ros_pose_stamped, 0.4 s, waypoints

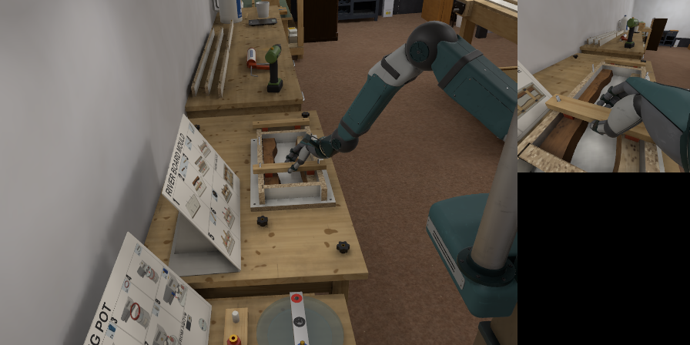R 548 469 37, 0 65 -76, 100 0 0, 28, tips 15 26 124, 24 69 125, 7 69 126. Base. Camera -554 534 732, 84 3 -54, -1 -100 -7
pose: {position: {x: 0.5478, y: 0.4688, z: 0.0366}, orientation: {x: -0.662, y: -0.666, z: -0.243, w: 0.243}}
gripper: {position: 0.0282}
thumb: {thumb_x: 0.0154, thumb_y: 0.0258, thumb_z: 0.1243}
index: {index_x: 0.0244, index_y: 0.0691, index_z: 0.1250}
middle: {middle_x: 0.0067, middle_y: 0.0690, middle_z: 0.1255}
base: {forward: 0.0000, left: 0.0000, turn_left: 0.000}

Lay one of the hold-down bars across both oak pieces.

pose: {position: {x: 0.5474, y: 0.4691, z: 0.0353}, orientation: {x: -0.662, y: -0.665, z: -0.247, w: 0.242}}
gripper: {position: 0.0457}
thumb: {thumb_x: 0.0154, thumb_y: 0.0169, thumb_z: 0.1243}
index: {index_x: 0.0244, index_y: 0.0780, index_z: 0.1251}
middle: {middle_x: 0.0066, middle_y: 0.0764, middle_z: 0.1255}
base: {forward: 0.0005, left: 0.0000, turn_left: 0.000}
